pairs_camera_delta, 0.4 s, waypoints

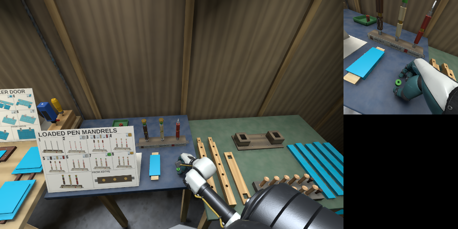R 37 280 803, -37 71 60, -7 -66 74, 17, tips 16 24 125, 15 69 126, 7 43 74, -10 40 66, -21 39 60. Base. Head -33 41. Camera 1557, 0 -75 -66

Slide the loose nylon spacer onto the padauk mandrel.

position x=+0 y=+0 z=+0 rotation rx=-0.1 ry=+0.0 rz=+0.0 grip=-13 thumb thumb_x=-1 thumb_y=+9 thumb_z=+0 index index_x=+0 index_y=-10 index_z=+0 middle middle_x=+0 middle_y=+0 middle_z=+0 ring ring_x=+0 ring_y=+0 ring_z=+0 little little_x=+0 little_y=+0 little_z=+0 | base forward=+0 left=+0 turn_left=+0.0
